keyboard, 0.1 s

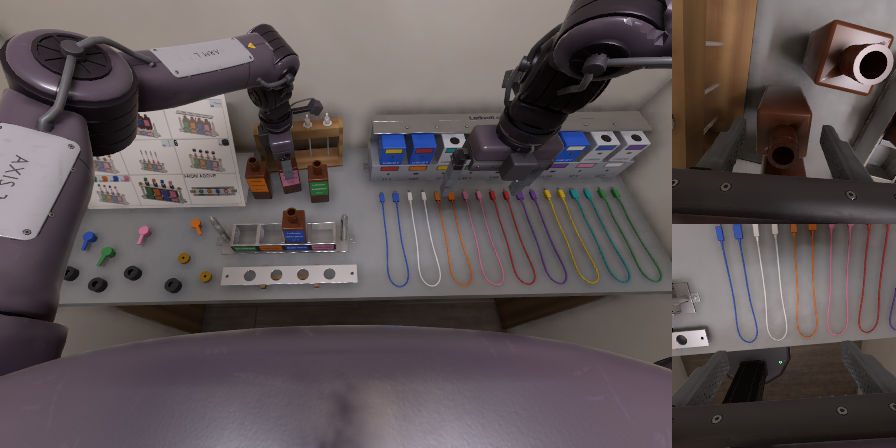R 247 411 295, 0 100 0, 100 0 1, 110. L -125 573 492, 0 100 -1, 22 -1 -97, 72. Base. Camera 678, 0 88 48, 100 0 0

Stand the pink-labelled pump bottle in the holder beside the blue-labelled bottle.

L> f3
